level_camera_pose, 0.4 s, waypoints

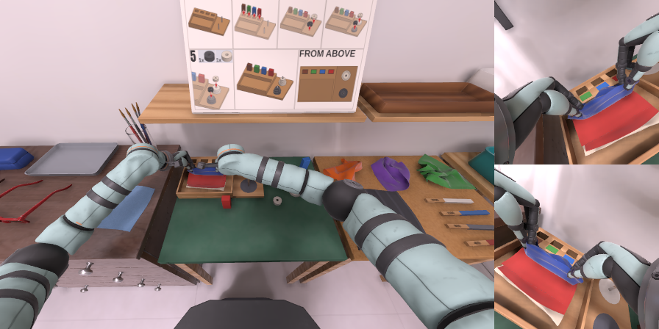R -113 488 408, -34 94 2, -1 -2 100, 0, tips 13 38 105, 13 49 106, 5 37 55. L -209 488 412, 38 92 2, 1 2 -100, 0, tips 4 -38 104, 16 -38 104, 5 -39 53. Base. Head 0 37. Camera 567, 0 75 66, 100 0 0
R472622352466594502499498600000t500500500i500500500m500500500 L448622353538592502501502400000t500500500i500500500m500500500 B500500500 E500500

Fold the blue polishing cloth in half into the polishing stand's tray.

R472626348466594495499505600000t500509497i501491497m500499500 L448626349538592496501495400000t510484496i501511494m500502500
